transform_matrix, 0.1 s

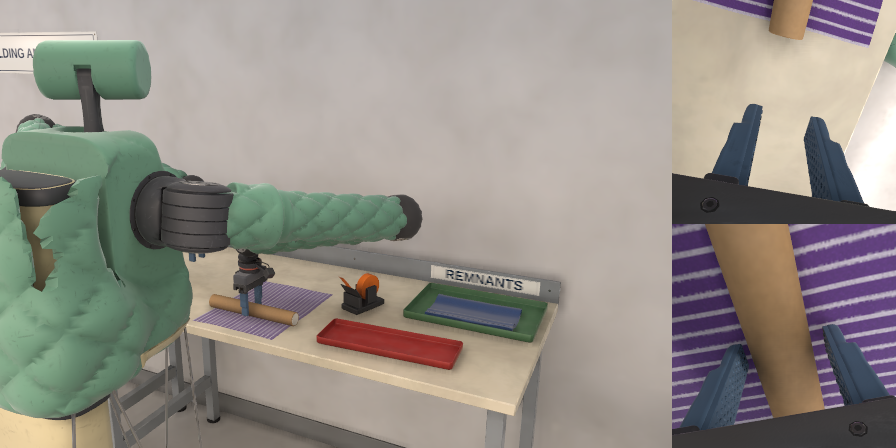R 593 38 27, 0 0 -100, -100 -3 0, 56. L 581 230 165, 0 -1 -100, -100 -2 0, 33. Base. Camera -793 -1036 799, 84 47 -28, 49 -87 -1
right matrix: 0.026 -1.000 -0.001 0.593 -1.000 -0.026 0.003 0.038 -0.003 0.001 -1.000 0.027; gripper: 0.056
left matrix: 0.024 -1.000 0.000 0.581 -1.000 -0.024 -0.007 0.230 0.007 0.000 -1.000 0.165; gripper: 0.033
base: 0.000 0.000 0.000

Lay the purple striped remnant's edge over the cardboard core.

right matrix: 0.026 -1.000 0.000 0.587 -1.000 -0.026 0.004 0.030 -0.004 0.000 -1.000 0.064
left matrix: 0.024 -1.000 0.000 0.580 -1.000 -0.024 -0.006 0.228 0.006 0.000 -1.000 0.133
